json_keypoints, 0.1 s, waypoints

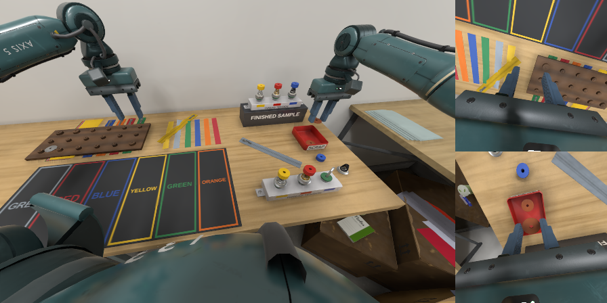R 608 -157 106, -2 -1 -100, -40 92 0, 33. L 417 404 142, 1 -1 -100, -42 91 -1, 43. Base. Head 15 45. Camera 108 21 384, 68 18 -71, 26 -97 0
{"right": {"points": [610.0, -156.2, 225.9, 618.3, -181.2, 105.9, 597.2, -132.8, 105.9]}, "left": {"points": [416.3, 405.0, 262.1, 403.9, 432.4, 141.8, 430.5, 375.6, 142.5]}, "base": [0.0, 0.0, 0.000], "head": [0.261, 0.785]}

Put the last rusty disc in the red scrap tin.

{"right": {"points": [621.5, -155.0, 211.5, 624.6, -165.4, 91.6, 616.6, -147.1, 91.5]}, "left": {"points": [416.3, 404.9, 262.3, 403.9, 432.3, 142.0, 430.5, 375.5, 142.6]}, "base": [0.4, 0.1, 0.000], "head": [0.254, 0.782]}
